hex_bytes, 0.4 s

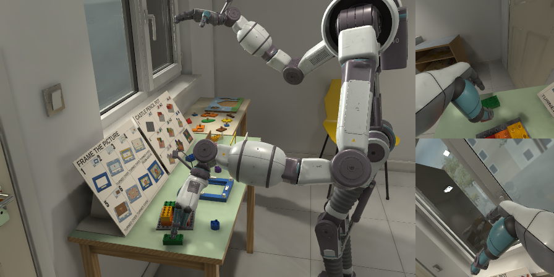R -94 163 1892, -51 21 -83, -86 -19 48, 119, tips 21 -14 152, 30 130 154, 6 130 155. L -126 707 983, -36 93 -2, 5 4 100, 38, tips 21 -18 153, 21 -98 155, 9 -54 93. Camera 1510, -1 38 92, 100 3 0

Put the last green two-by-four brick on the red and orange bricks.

8008007FF8008008000008008008008008008008008008007ED7FF8418087FB7E3AF2800800800800800800800800800
